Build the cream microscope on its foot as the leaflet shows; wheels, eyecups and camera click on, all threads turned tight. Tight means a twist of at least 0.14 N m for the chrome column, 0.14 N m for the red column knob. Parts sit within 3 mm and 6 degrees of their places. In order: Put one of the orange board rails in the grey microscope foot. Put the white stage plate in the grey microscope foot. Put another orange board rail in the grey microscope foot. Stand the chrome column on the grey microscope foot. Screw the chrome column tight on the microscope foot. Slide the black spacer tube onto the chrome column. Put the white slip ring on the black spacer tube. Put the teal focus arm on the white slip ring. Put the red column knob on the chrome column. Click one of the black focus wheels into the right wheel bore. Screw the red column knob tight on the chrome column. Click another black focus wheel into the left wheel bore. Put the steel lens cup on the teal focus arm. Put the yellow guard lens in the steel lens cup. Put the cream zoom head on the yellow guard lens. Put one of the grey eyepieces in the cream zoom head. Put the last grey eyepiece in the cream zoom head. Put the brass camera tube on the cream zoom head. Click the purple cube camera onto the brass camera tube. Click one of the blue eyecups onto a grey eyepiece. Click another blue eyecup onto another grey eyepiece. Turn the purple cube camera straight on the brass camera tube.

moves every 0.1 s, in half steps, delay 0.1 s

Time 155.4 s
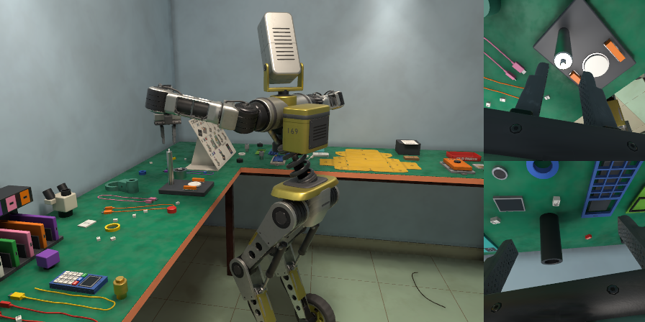C515 R571612785503580560400502502110e619546704 L420582633500600500595500532034e428529561

R515500513503504502500
hold
hold
hold
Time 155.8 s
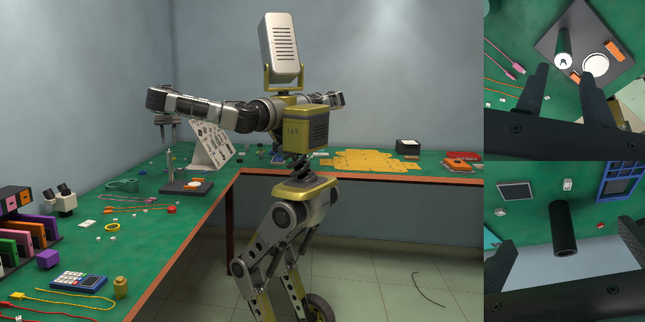C515 R574612787503579561400500505110e619546704 L420582633500600500595500532034e428529562

hold
R505492535500500500460
R512486571500500500460
R515486590499498502460e442486533
R517492586500498500484e434488534
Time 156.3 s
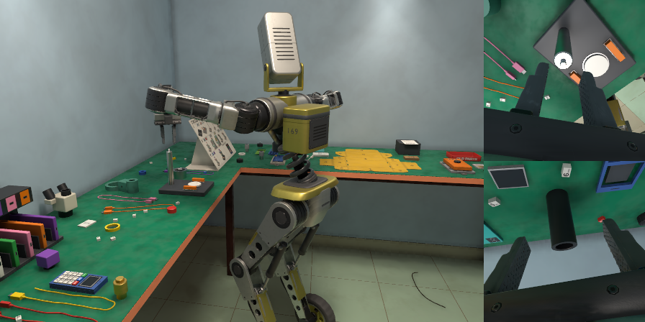C515 R575610797503579561400500504057e612544708 L420582633500600500595500532034e428529562

R513512561
R505536531
R503540511
R501530503
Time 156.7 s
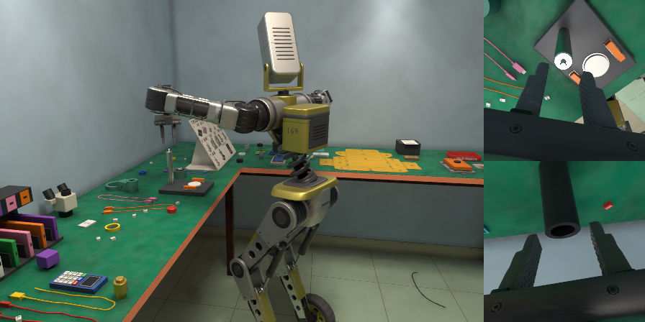C515 R577614808503579561400500504054e602546713 L420582633500600500595500532034e428529561

R500516500
hold
hold
R498500499500500500460
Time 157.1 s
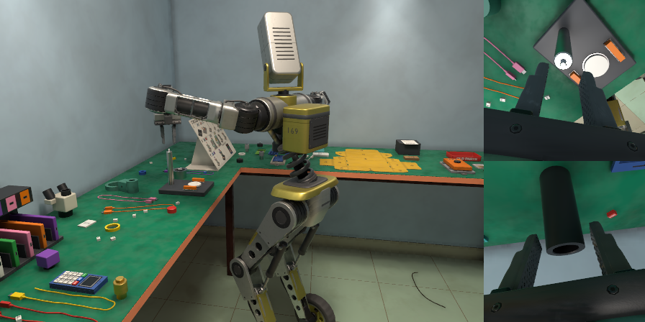C515 R577617808503579562400500504054e601547713 L420582633500600500595500532034e428529561

R500500500500500500460
R500500500499500502463
hold
hold
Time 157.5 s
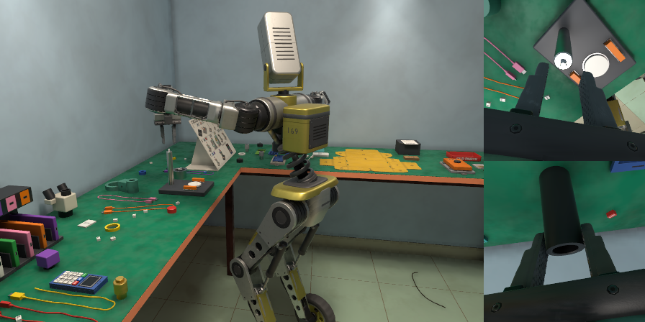C515 R577617808502579561400500504037e602547713 L420582633500600500595500532034e428529561

hold
R494466490 L500496500500486500500
R484432475 L500492500500468500500
R471416451 L500486500500454500500
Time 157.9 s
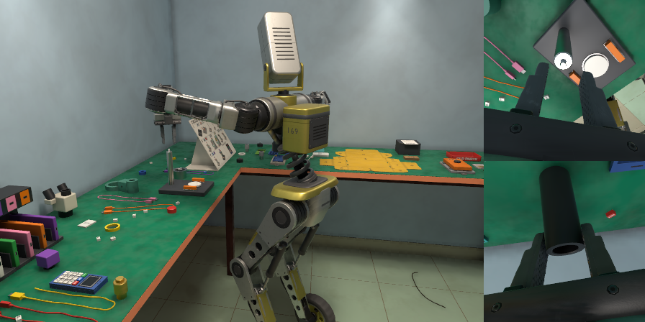C515 R576613807502579561400500504037e606544711 L420582633500600500592500539034e428528562

R457422431 L498486499500446500500
R450424423 L500486500500444500500
R449424420 L500486500500448500500e503484502
R450424418 L500488500500458500500
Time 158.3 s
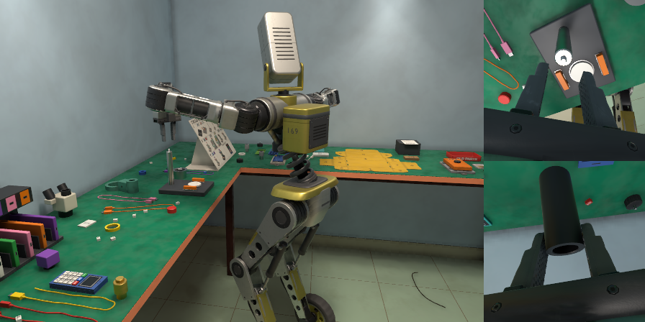C515 R567596792502579561400499504037e616543706 L420579633500600500570500571034e429527562

R452426419 L500492500500470500500
R450428418 L498496499500484500500
R450430415
R453436410
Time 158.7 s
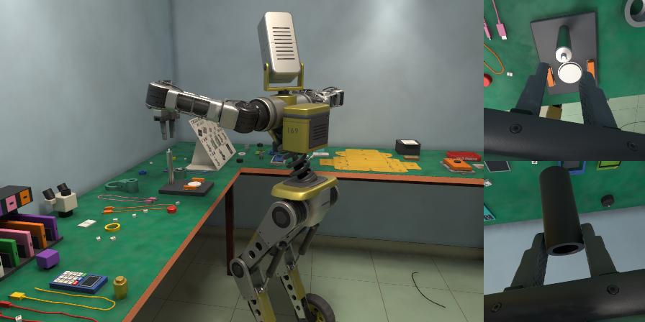C515 R557580775502579562400499504037e618542705 L420577633500600500555500583034e429526562

R457444403
R459454395
R462466390
R469478385
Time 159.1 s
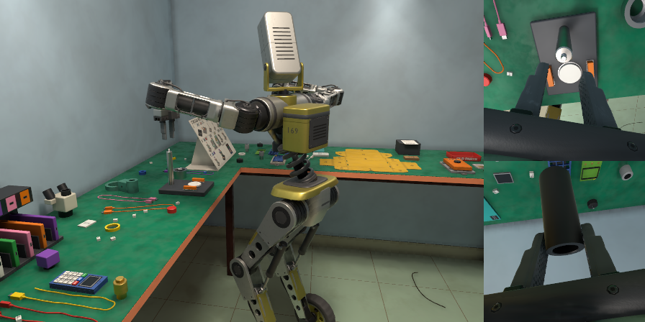C515 R548568754502579562400499504037e616539706 L420577633500600500556500583034e429526562

R474490381
R478498381498500499500
R480502387e464468514
R485504406
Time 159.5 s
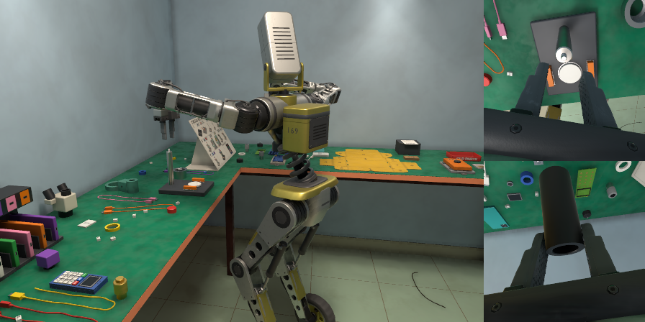C515 R543566729502578562400499504037e611535708 L420577633500600500556500583034e429526562

R489502431
R493502464498500499500
hold
R499502497
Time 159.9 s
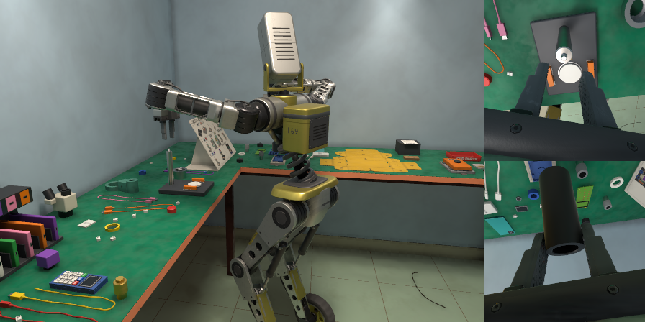C515 R541566717502579562400500504037e606531709 L420577633500600500556500583034e429526562

hold
B501500501
B509500510
B523501527
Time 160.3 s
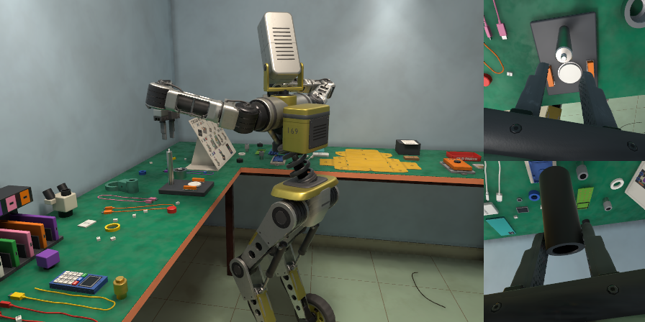C515 R541566717502579562400500504037e604531711 L419577633500600500556500583034e429526561

R495502501 L497502501 B538502545
L496504500 B549502557
B554502561
R499500502 B551502558
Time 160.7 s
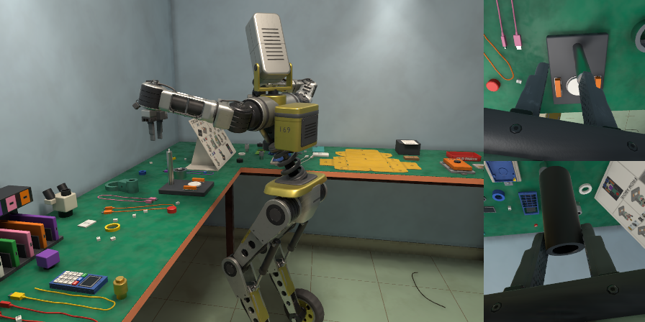C515 R510566725493579561401500490037e570531730 L402577625500600500543500590034e420526555

B542502549
B527502533
B511501514
R507498500 L503496502
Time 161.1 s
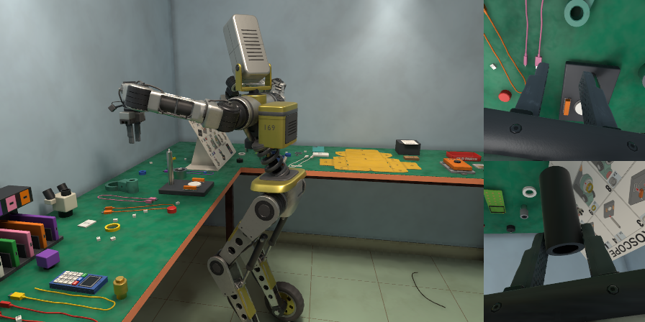C515 R480566729486579560403500477037e545531740 L386578616500600500532500595034e415526550

hold
hold
R498500499 L498502499
hold
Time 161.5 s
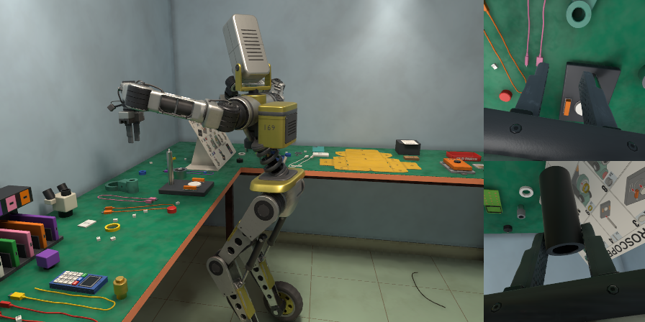C515 R482566729486579560403500477037e547531740 L387577617500600500532500595034e415526550

hold
hold
R479490469498492499500
R458478437497484498500
R443470411497478498500e418420483
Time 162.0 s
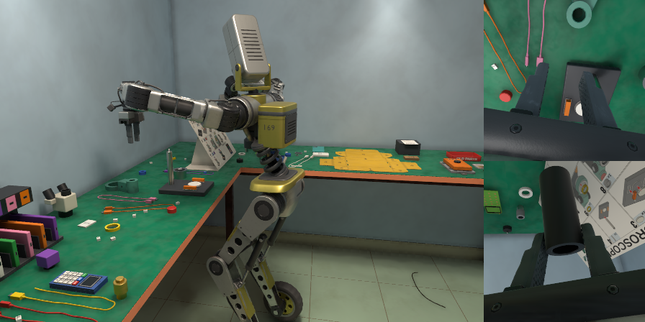C515 R479565725484579559404500473037e539527739 L387577617500600500532500595034e415526550

R437470401497476498500e416402465
R434470397497474498500e410414455
R434476395497474498500e407436453
R432480394496474500500e405450448
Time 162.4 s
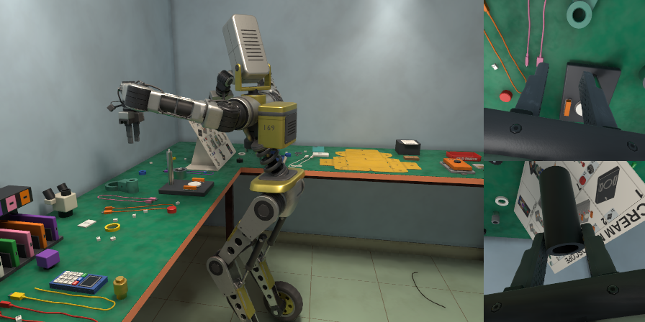C515 R465558704475581553410501457037e520509731 L387577617500600500532500595034e415526550

R430486393496472500500e408460443
R430490393497472501500
R430494393497472501500
R429498392497472501500
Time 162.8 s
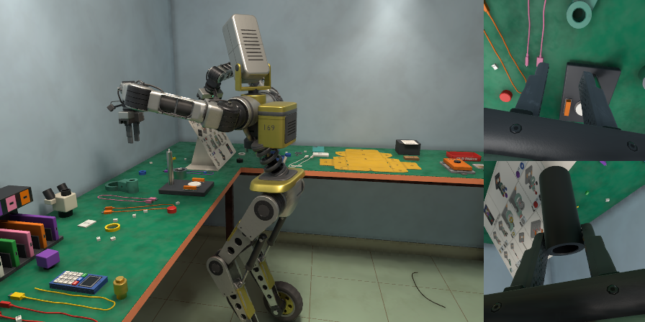C515 R451555681466582546420500440037e501502717 L387577617500600500532500595034e415526550

R429502392499472502500
R430504393499470502500e433494424
R430506393501470503500
R430508393501472503500
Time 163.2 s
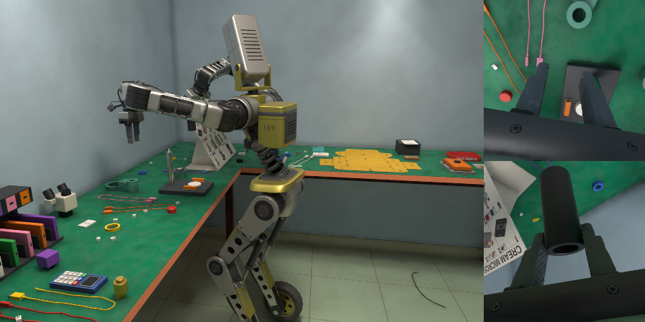C515 R436556658457582538434500425037e485501701 L387577617500600500532500595034e415526550

R430514393501474503500
R429518394500474504500
R431520395501474505500
R434522402501474505500
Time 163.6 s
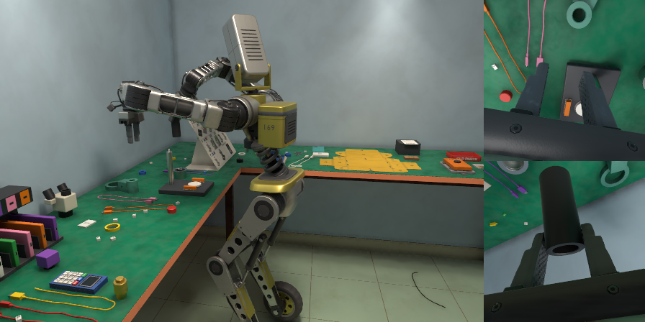C515 R422559635449581530449500414037e474506683 L387577617500600500532500595034e415526550

R442524413501476505500
R462532446501484503500
R482538476
R492526493499498502500
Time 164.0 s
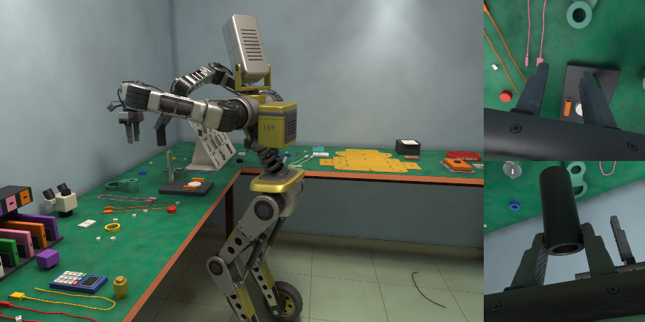C515 R412566619444579524461500408037e469512672 L387577617500600500532500595034e415526550

R497510498
hold
hold
R512502532
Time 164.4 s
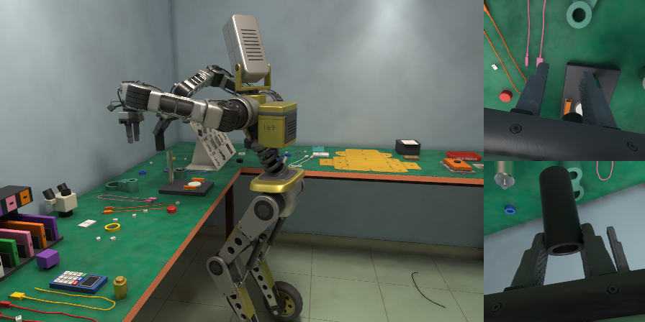C515 R412568619443579523462500408037e468512672 L387577617500600500532500595034e415526550

R524506562
R530510573
R527512562e519490555
R516516537
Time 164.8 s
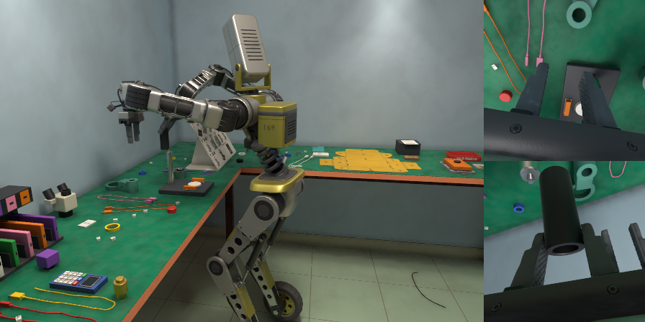C515 R416570631443579523462499407037e472511686 L387577617500600500532500595034e415526550

R506518517
R502514504
R500504500502500501500
hold
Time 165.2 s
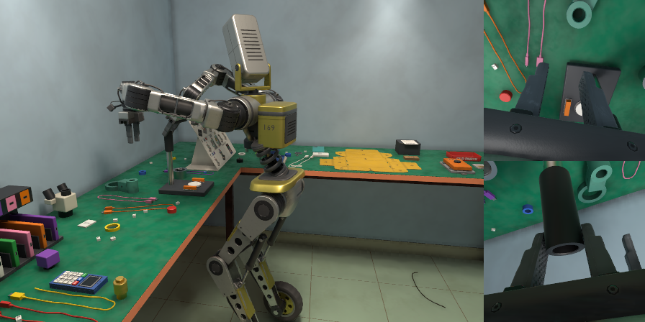C515 R418573634443579523462500408037e472511687 L387577617500600500532500595034e415526550

hold
R500504500
R501508498
R501510498
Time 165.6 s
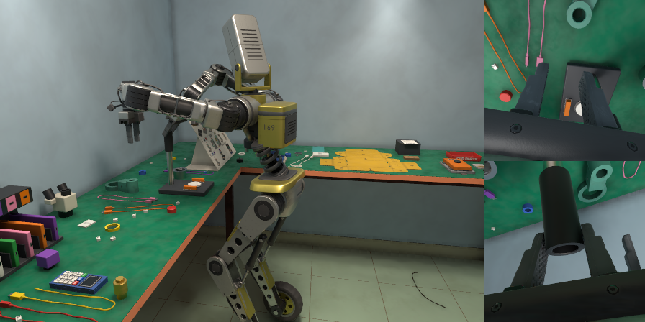C515 R418573634443579524462500408037e472512687 L387577617500600500532500595034e415526550

R498510499
R500508500
R500504500
hold
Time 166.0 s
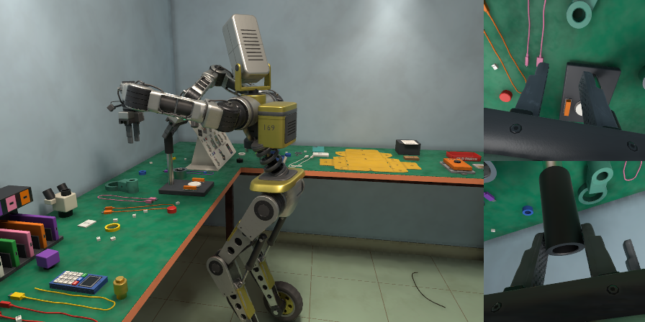C515 R418575634443579524462500408037e471513687 L387577617500600500532500595034e415526550

hold
R500522500
R500544500
R500554500
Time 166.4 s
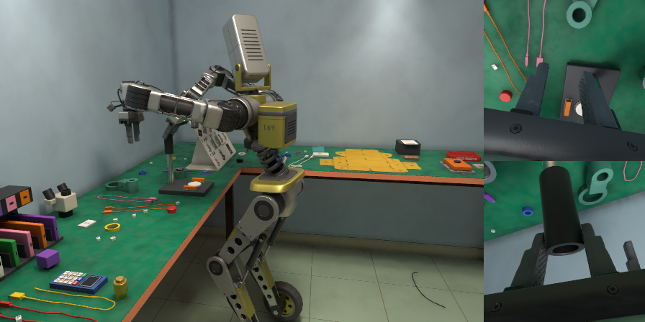C515 R418579634443579524462500408037e470515686 L387577617500600500532500595034e415526550

R500554500
R500554500
R501552498e489522491
R503552499e490520490
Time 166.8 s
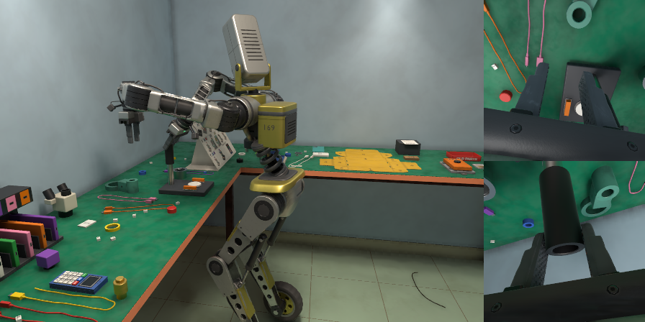C515 R418590634443579524462500408037e467521685 L387577617500600500532500595034e415526550

R502554501e489526491
R500554500e489530491
R500552500e490528490
R500552500
